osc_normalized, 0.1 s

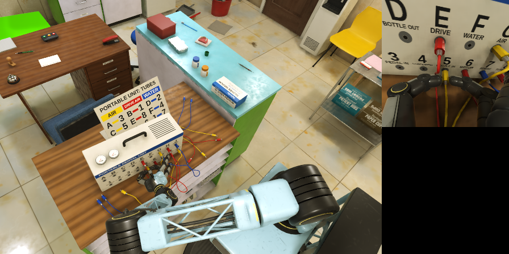R 667 97 40, 85 -28 -45, -25 -96 11, 13, tips 0 -19 158, 30 126 155, 0 18 160, -30 124 157. Base. Camera 147 449 1303, 36 -47 -80, -70 -71 9

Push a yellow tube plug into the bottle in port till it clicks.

[-0.025, 0.005, 0.000, -0.006, 0.073, 0.008, 0.81, 0.000, -0.005, 0.006, 0.000, 0.000, 0.000, 0.000, 0.000, 0.000, 0.000, 0.000, 0.000, 0.000, 0.000, 0.000]
